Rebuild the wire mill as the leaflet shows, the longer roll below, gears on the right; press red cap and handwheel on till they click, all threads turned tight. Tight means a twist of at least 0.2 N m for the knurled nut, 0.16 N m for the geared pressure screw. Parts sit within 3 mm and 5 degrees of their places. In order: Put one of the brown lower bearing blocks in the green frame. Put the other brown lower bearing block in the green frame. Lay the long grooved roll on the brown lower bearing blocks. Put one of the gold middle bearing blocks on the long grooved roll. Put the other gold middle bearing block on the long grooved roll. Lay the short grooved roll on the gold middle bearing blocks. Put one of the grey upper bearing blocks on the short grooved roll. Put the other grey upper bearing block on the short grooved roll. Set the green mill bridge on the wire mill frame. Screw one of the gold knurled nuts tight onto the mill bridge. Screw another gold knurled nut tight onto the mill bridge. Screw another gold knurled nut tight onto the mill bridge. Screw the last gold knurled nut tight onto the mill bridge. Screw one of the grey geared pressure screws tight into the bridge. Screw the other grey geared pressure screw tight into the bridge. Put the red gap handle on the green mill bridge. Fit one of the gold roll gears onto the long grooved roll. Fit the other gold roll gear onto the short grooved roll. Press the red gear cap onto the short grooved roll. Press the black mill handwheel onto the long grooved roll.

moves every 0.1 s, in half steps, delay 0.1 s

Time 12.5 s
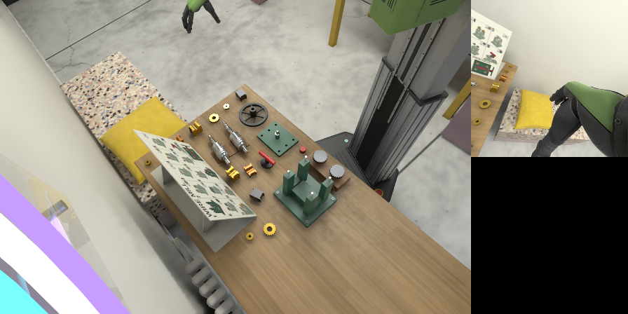C559 R443688503500600500405500469096t515488623i521606624m504606625r487607622e513586525

hold
Rt507504501i500503499m500501500
Rt537527501i501509496m500509499r500504499
Rt558557487i503525486m500522495r499513495
Rt550581467i505530479m500539482r497528485
Rt510587453i505527478m500535479r496531480
Rt485561464i503516485r496521484
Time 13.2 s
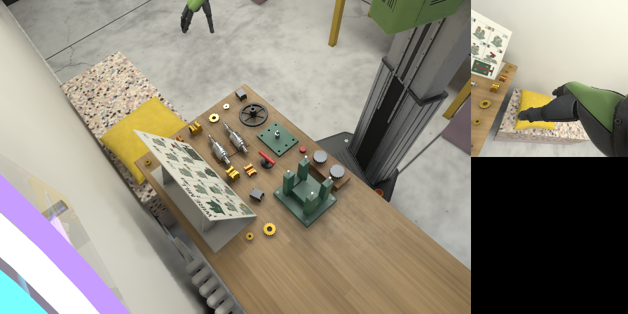C559 R443688503500600500405500469073t575541611i524627613m504631619r486621616e513586525

Ri501505494
Rt489508497i499500500m501500500
Rt495494506i493474520m500478515r500489509
Rt492479512i490441528m500425517r503447521
Rt482465511i492420520m501400482r506409498
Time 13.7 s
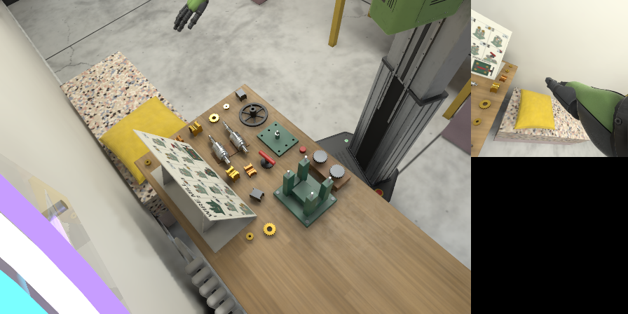C559 R443688503500600500405500469026t559600578i524635607m504646609r482640602e513586525

Rt470457500i497438506m502423455r507415458
Rt471463493m502468456r505454450
Rt482478493r502489469
Rt491490497i500496499m500499494
Rt497498497r500500495
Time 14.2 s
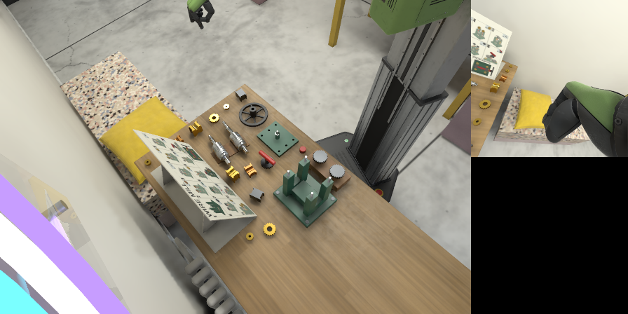C559 R443688503500600500405500469000t524547582i516553626m506544576r490540570e513586525

R500494500t498498498i501497499
R500482500t499499499i501497499e500482500
R500470500e499468498
R502466499e499464498
R502476499e500476500
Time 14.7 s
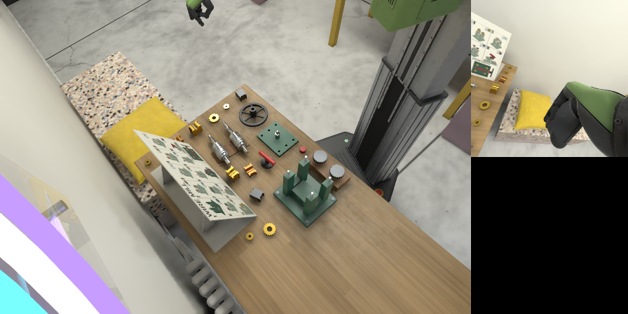C559 R442684503500600500405500469000t521545580i518549625m506544574r490540566e513583525

hold
R500500500
hold
hold
hold
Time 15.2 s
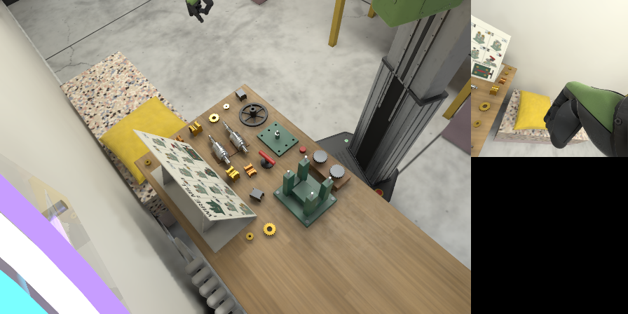C559 R443682503500600500405500469000t521545580i518549625m506544574r490540566e513580525

B500500501
B500500504
B500500510
B500500516
B500500522
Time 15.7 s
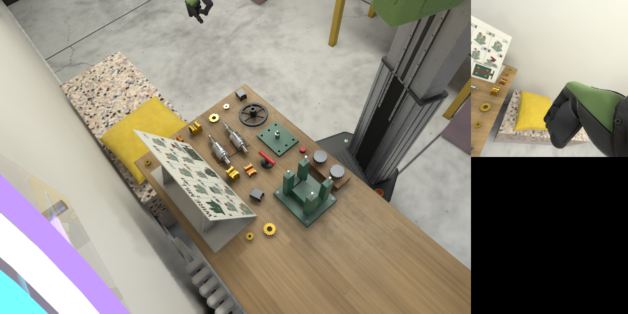C559 R442681501500600500405500468000t521545580i518549625m506544574r490540566e512580524

R500500496 B500500527
B500500532
B500500536
B500500541
B500500546
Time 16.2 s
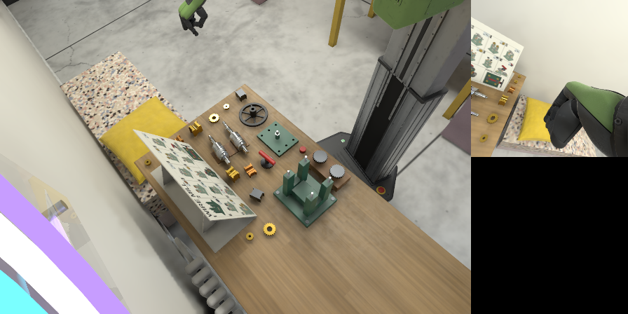C559 R438681483500600500409500458000t521545580i518549625m506544574r490540566e505580512

R501500497 B500500551
B500500556
B500500560
B500500564
B500500567
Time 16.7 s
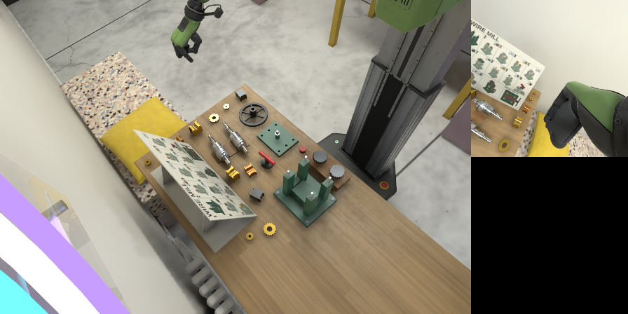C559 R436682448500600500419500441000t521545580i518549625m506544574r490540566e496580490

B500500570
R501498497 B500500574
B500500577
B500500579
B500500581
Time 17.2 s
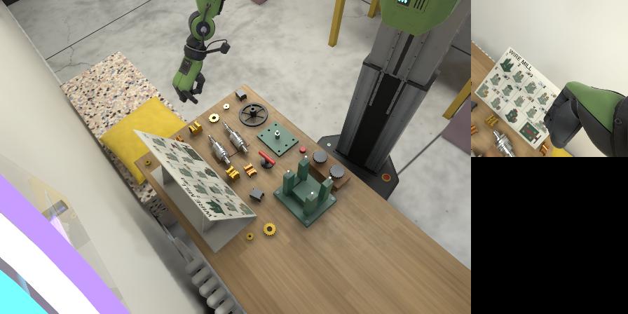C559 R445681401500600500438500422000t521545580i518549625m506544574r490540566e492580458

B500500584
B500500585
B500500587
B500500587
B500500588
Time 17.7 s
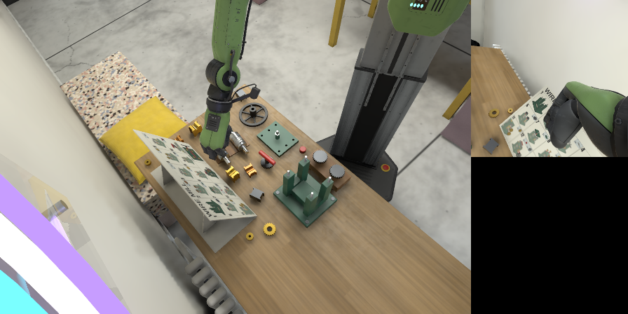C559 R470681352500600500465500406000t521545580i518549625m506544574r490540566e497580420

B500500588
B500500588
B500500587
B500500586
B500500585
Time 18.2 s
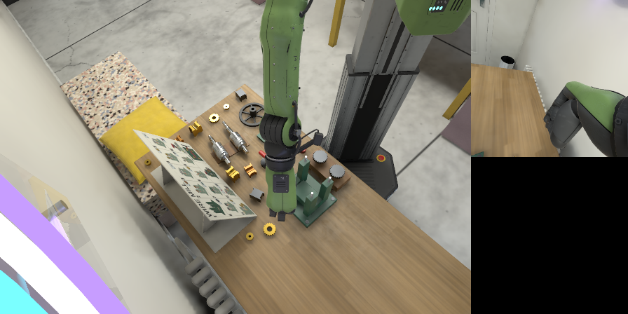C559 R511682311500600500497500400000t521545580i518549625m506544574r490540566e514580384

B500500584
B500500582
B500500579
B500500577
B500500574
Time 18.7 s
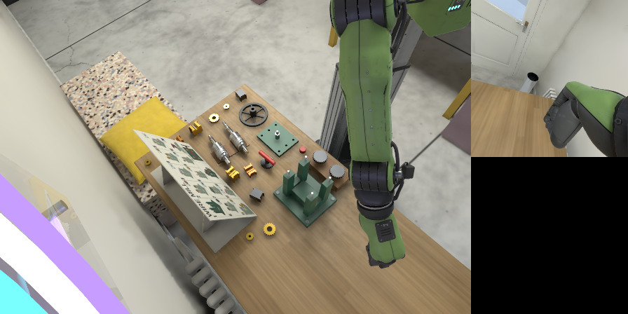C559 R560682287500600500527500404000t521545580i518549625m506544574r490540566e541580358

B500500571
B500500567
B500500563
R498500501 B500500559
B500500555
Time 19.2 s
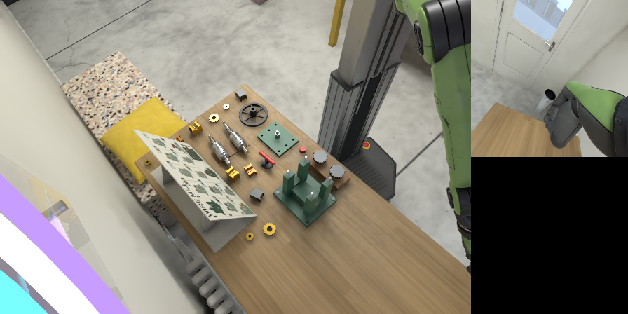C559 R605682279500600500551500414000t521545580i518549625m506544574r490540566e568580342

B500500551
B500500546
R498498501 B500500541
B500500536
B500500531
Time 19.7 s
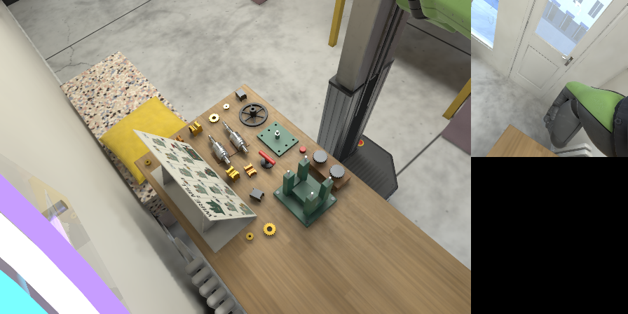C559 R637682280500600500566500425000t521545580i518549625m506544574r490540566e590580336

R498500501 B500500526
B500500521
B500500515
R497500499 B500500509
B500500504
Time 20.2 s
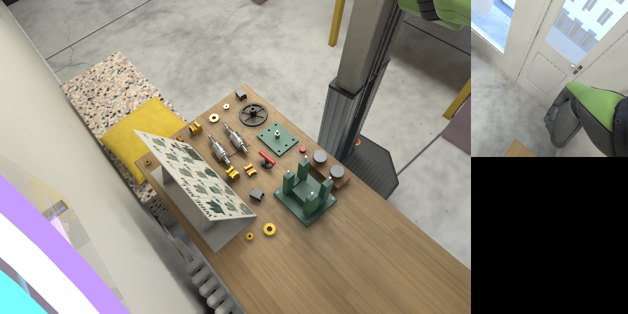C559 R653682283500600500573500431000t521545580i518549625m506544574r490540566e601580334

B494500501
B483500500
B470500500
B459500499
B450500499
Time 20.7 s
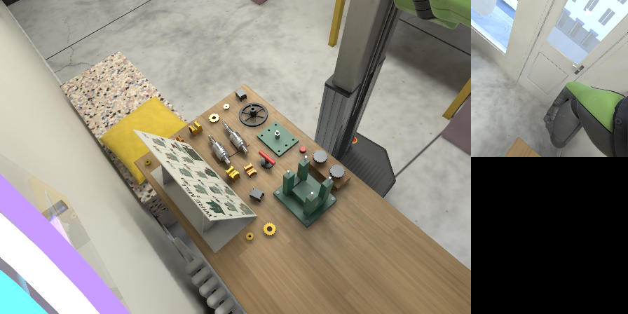C559 R648682288500600500573501432000t521545580i518549625m506544574r490540566e593580342

B442500500
B437500500
B435500500
B437500500
B441500500
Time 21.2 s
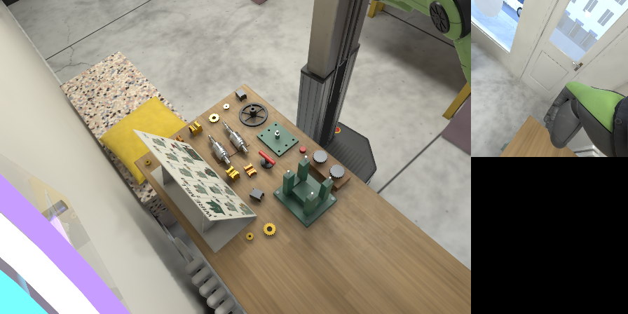C559 R627682309500600500573500432000t521545580i518549625m506544574r490540566e574580360

B447500500
B456500500
R505502497 B467500500
B480500500
B492500499
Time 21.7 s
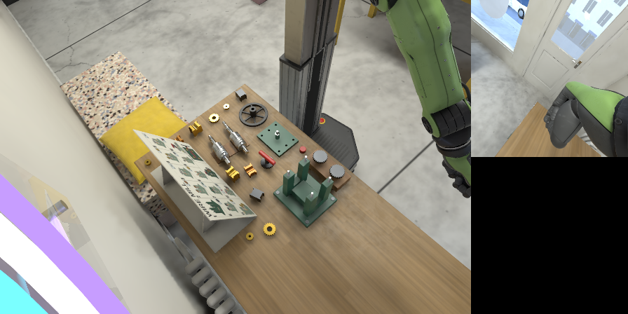C559 R607681327500600500573500432000t521545580i518549625m506544574r490540566e554580378

B499500489
B501500473
R499502498 B501500455
R489498502 B500500442
B500500434
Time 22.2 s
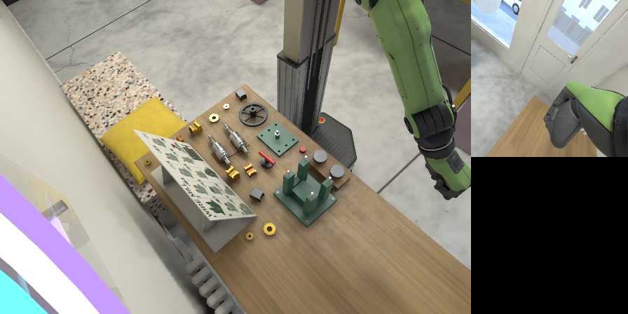C559 R595682325500600500568500427000t521545580i518549625m506544574r490540566e545580380

B500500433
B500500439
B500500449
B500500464
B500500482
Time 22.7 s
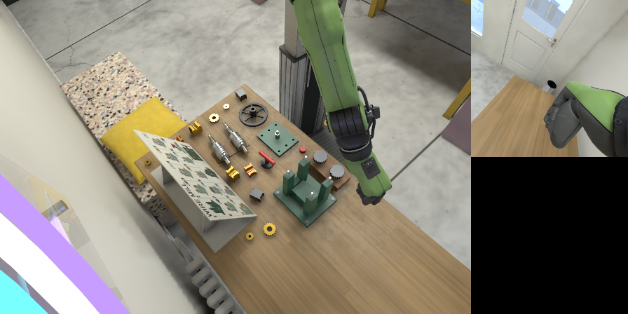C559 R553682324500600500550500413000t521545580i518548625m506544574r490540566e517580388

R504500500
hold
hold
hold
hold
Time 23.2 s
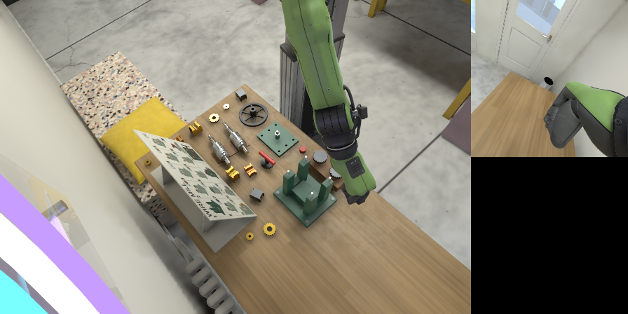C559 R548682324500600500547500412000t521545580i518549625m506544574r490540566e514580390

hold
R482512508501506497500
R462528515500512496500
R436546525499518491500
R416556535498524489500
